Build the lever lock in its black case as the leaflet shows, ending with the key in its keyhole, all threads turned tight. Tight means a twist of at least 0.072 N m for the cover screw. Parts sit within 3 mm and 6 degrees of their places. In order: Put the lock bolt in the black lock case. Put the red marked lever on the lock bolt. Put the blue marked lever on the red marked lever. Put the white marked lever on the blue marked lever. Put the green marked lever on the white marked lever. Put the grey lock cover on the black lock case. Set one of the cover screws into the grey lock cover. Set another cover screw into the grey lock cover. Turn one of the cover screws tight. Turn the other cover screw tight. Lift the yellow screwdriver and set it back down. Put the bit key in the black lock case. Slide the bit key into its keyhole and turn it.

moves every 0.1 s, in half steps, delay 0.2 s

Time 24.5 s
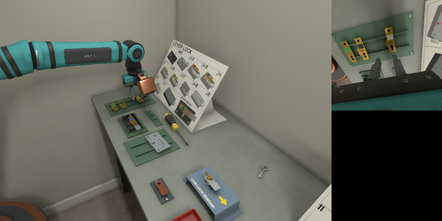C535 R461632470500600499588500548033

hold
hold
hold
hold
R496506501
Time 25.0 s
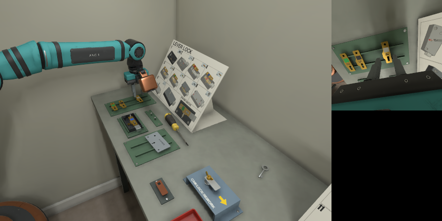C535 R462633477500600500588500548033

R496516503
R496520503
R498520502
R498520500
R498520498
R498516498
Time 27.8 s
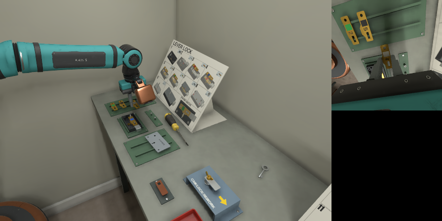C535 R461631449500600501588500548024

R496510416
R497508440
R497506464
hold
R497498494
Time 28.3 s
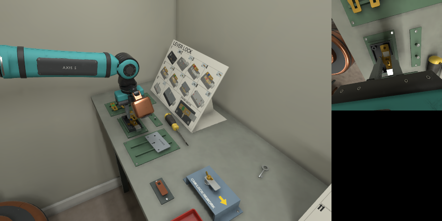C535 R460633432500600500588500548024

hold
hold
R498502498
R498508498
R498512500
R498512500
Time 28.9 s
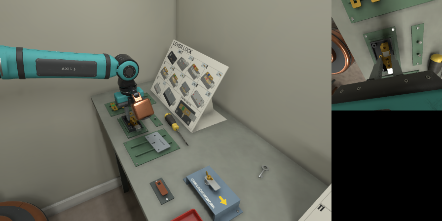C535 R460634430500600500588500548024

R498508500
hold
hold
hold
R498496498500500500510
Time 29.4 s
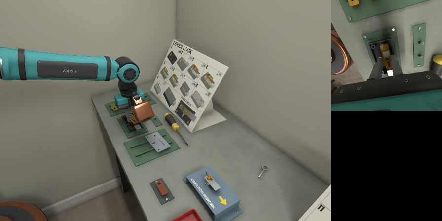C535 R460636430500600500588500548024

R496496499500500500509
hold
hold
R498498500
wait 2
R498488500
R494478503
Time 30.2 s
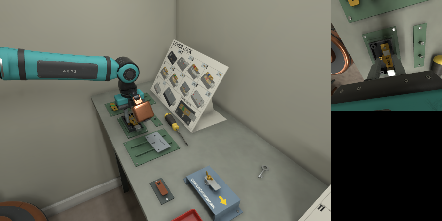C535 R460636430500600500588500548033

R479470519
R458470543
R433476568
R416482587
R405490597
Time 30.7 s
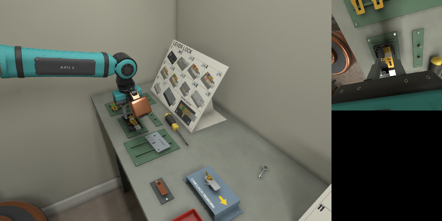C535 R457632433500600500588500548033

R403496599
R409502594502500500500
R419506585
R437508566
R452508547
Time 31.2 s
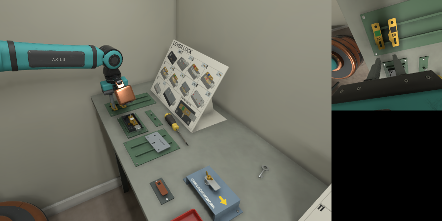C535 R440631452500600500588500548033

R472504526
R484502512
hold
hold
hold
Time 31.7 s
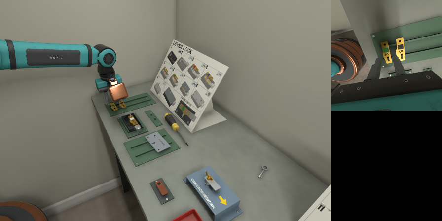C535 R432633460500600500588500548033

hold
R500506500500500500497
R500514500
R500520500
R500520500
R498520498
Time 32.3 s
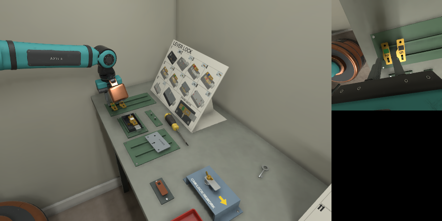C535 R432634460500600500588500548030

R498522498
R498518498
hold
R498504500
hold
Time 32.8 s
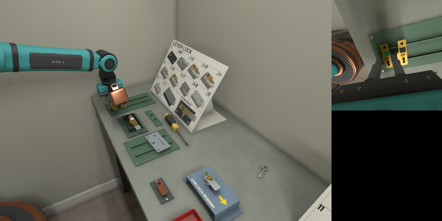C535 R433639460500600500588500548030

R498498500500500500470
hold
hold
hold
hold
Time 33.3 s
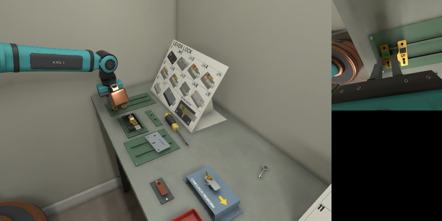C535 R433639461500600500588500548022

hold
R498484498
R501470496
R515458480
R534454459
R559460433
R578468412
R590480400
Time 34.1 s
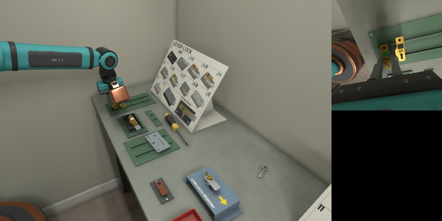C535 R435635458500600500588500548022

R594490397
R589500402
R578506412
R561510431
R543510449
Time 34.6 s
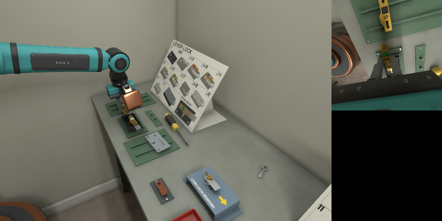C535 R451631440499600501588500548022

R524506470
hold
hold
hold
hold
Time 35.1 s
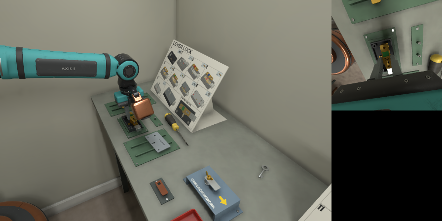C535 R460633430500600501588500548022

R498502498
R498508500
R498512500
R498514500
hold
hold
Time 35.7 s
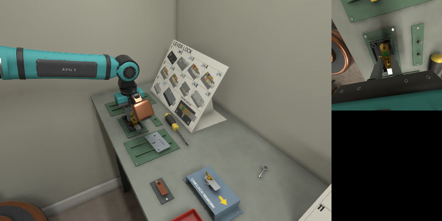C535 R460634430500600500588500548022

hold
hold
R498498500500500498510
R498498500500500498509
hold
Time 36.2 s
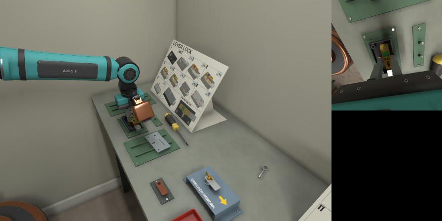C535 R460636430500600500588500548022

R498496498
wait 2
R498486500
R501478496500500500537
R517472479500498500500
R538472456
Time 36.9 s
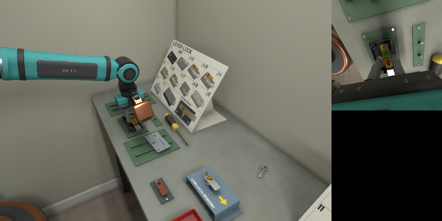C535 R460635430500600500588500548034

R563478430500496500500
R578484412500494500500
R588490400500492500500
R592494398500492500500
R585500403
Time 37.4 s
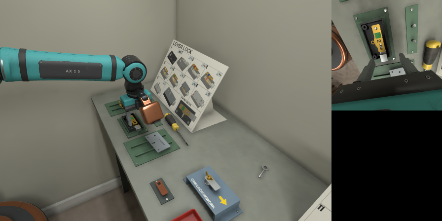C535 R470631419500600500587500550068

R576506414500494498500
R559510433
R543508449
R524506470
hold
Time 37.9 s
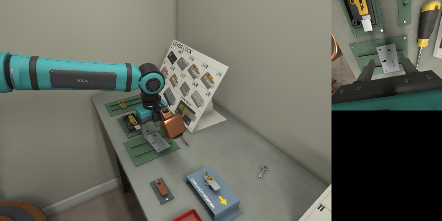C535 R486632401500600501584499554068

hold
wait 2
R498506500
R498514500
R498518498
R498518498
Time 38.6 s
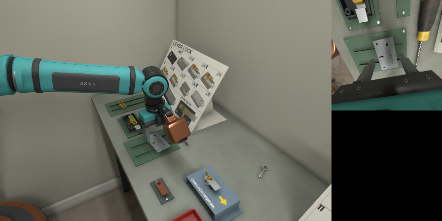C535 R488633399501600501584499554068

R498518498
R498520500
R498516500
R498510500
hold
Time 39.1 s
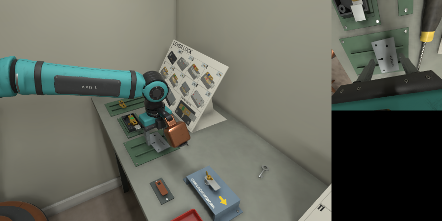C535 R488637399501600501584499554068

hold
R498498498500500500460
R498498498500500500460
R498498498500500500460
R498498500500500500490
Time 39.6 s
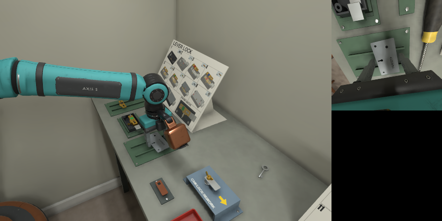C535 R488639399501600501584499554058

R498498500500500500490
R498498500500500500490
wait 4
R498484498
R494470503
R478456517
R457452539500502500460
R448462548500504500460
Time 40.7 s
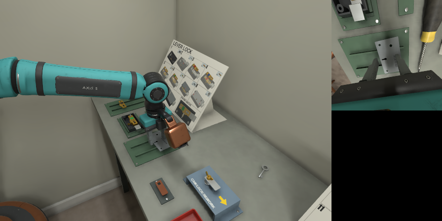C535 R488637399500600501584500554048

R461476536500504500460
hold
hold
hold
R513492492500498500540
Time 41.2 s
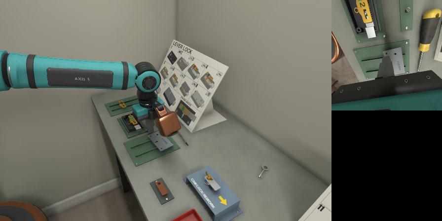C535 R482632405500600500585500552000

R528488484500498500540
R541492476500496500540
R543498476500496500538
R535506479
R528506484
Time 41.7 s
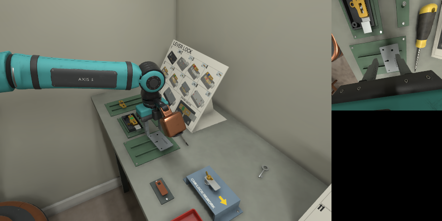C535 R486631403500600500585500553059

R514506488
R507502495
hold
hold
hold
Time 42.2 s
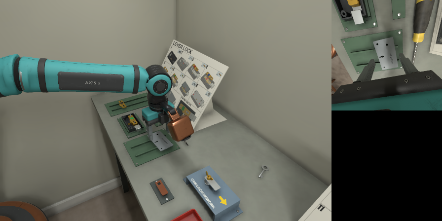C535 R491633400500600500584500554068

R498514498
R498528498
R498538498
R498534498
R498522500
R498510500
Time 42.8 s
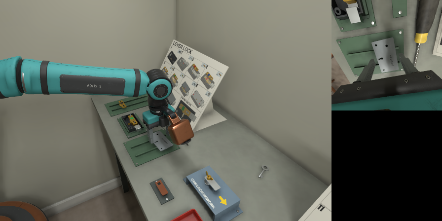C535 R491637400500600500584500554068

hold
hold
R498498498500498500460
R498498498500498500460
R498498498500500500460
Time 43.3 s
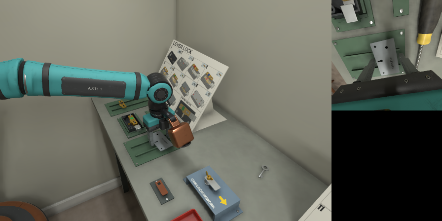C535 R491640400500600500584500554068

R498498500500500500490
R498498500500500500490
R498498500500500500490
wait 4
R496484499
R494470503
R476456518500502500500
R453450537
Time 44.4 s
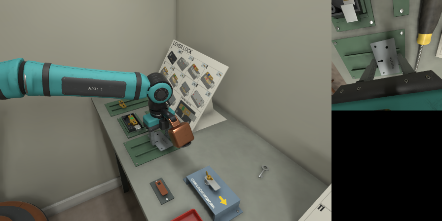C535 R491640400500600500584500555058

R426456559500504498500
R406468576500506500500
R394480588500508500500
R390490593500508500500
R394498588500506500500
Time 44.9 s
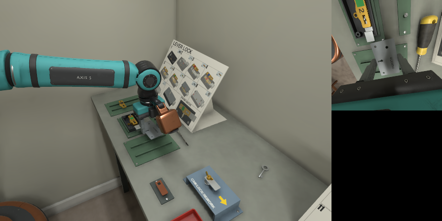C535 R480632410500600500585500552058

R404504579502506500500
R424508562
R444510545502504502500
R466506527
hold
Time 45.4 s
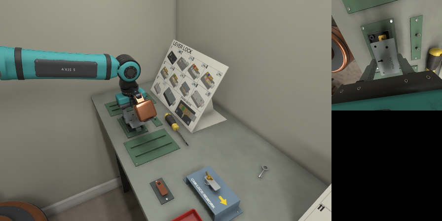C535 R463632425501600500587499549058

R492498503500500500500
R496496501
hold
hold
R498502500
R498508500
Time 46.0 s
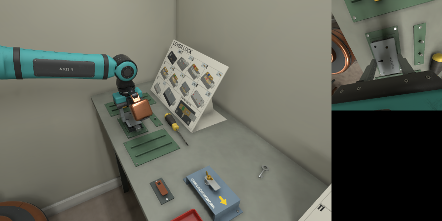C535 R459633429500600500588500548058

R498512500
R498512498
hold
R498502498
hold
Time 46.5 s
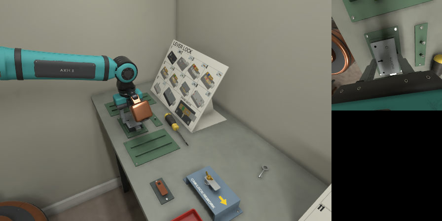C535 R459635429500600500588500548058

hold
R496498501500500500510
hold
hold
hold
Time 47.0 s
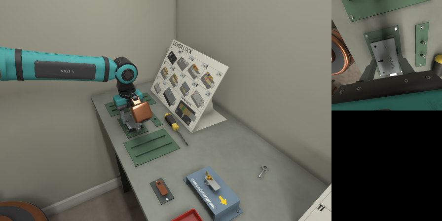C535 R459636429500600500588500548067

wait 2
R498486498
R500478500500496500500
R505474503500474500500
R512478510500444500500
R518484515500410500500
R521486521500386500460
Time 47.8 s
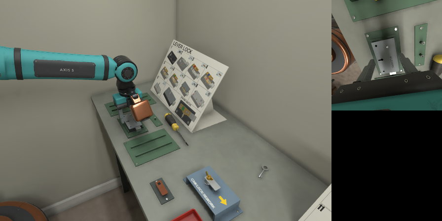C535 R459634429500600500586500551068

R524486523500372498460
R526486525500366498460
R526488523502364498478
R526490523502364500500
R523494521500364500500
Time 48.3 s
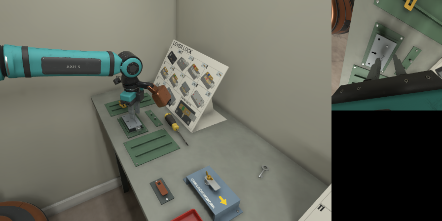C535 R464631433500600500530500595026

R524496523500364500500
R524498523500364500500
R523496521502364500500
R525500521502364500500
R526500523502364500500
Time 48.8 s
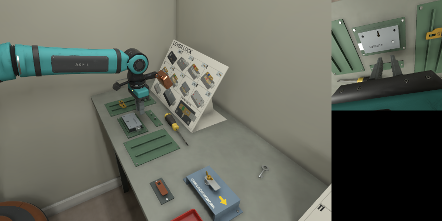C535 R469631437500600500440500580022

R528504524500366500500
R528508526500368500500
R530510526500378500500
R526510523500392500500
R521508517500416500500
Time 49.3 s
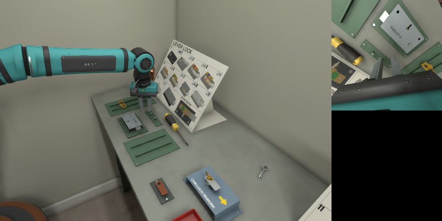C535 R475632442500600500400500500022

R514506512500440500500
R507502507500464500500
hold
hold
hold
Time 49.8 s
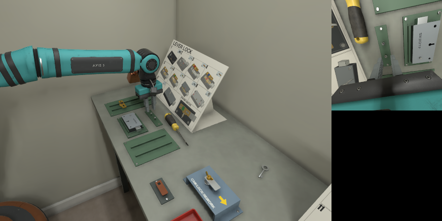C535 R479634445500600500416500445022

hold
R498508500
R498518500
R498524500
R498522500
R498516500
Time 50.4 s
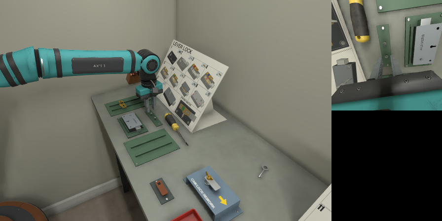C535 R479634446500600500418500443022

hold
hold
hold
R498498498500500500478
hold
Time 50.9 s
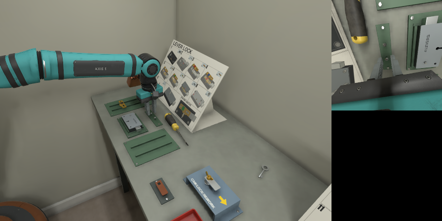C535 R479639446500600500418500443022

hold
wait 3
R498492500
R498486500
R498478500
R494472499500496500500
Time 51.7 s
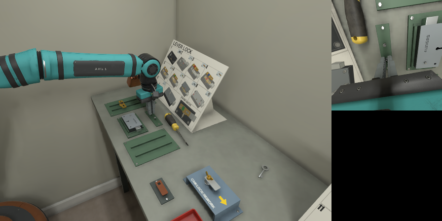C535 R479639446500600500418500443007

R479466493500478500500
R460462486500452500500
R434462475500418500500
R412464468500390500500
R400476464500372500500
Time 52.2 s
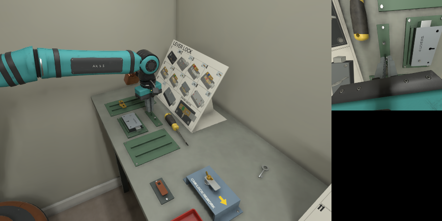C535 R477634445500600500424500435007

R396488465500368500500
R402500468500380500500
R413506470498398500500
R432508476498422500500
R449508483498446500500
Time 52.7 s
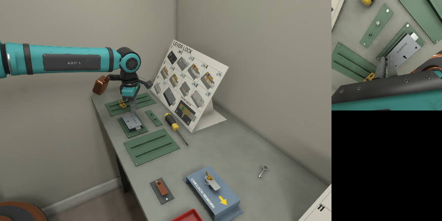C535 R459630439500600501494501400007

R468506489500468500500
R483502494
hold
hold
hold
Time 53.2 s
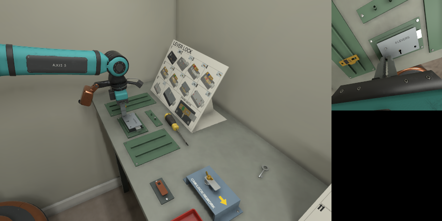C535 R450632436500600500532500405007

R498502500
R498506500
R498510500
R498510498
R498506498
hold
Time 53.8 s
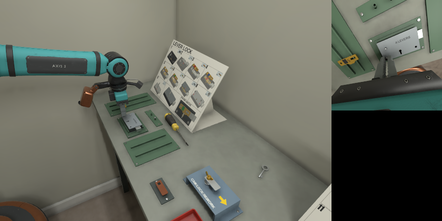C535 R450633436500600500533500405007

hold
hold
R498498500498546500500
R498498500500592500500
R498498500500632500500
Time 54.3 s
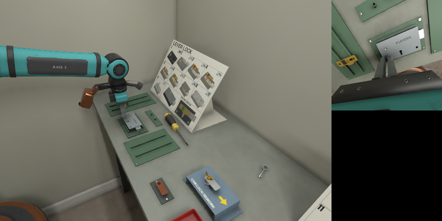C535 R450634436500600501533500405007

R498498500500644500500
R498498498500648500500
R498498498500650500500
R498498498502652500500
R498498498500652500500
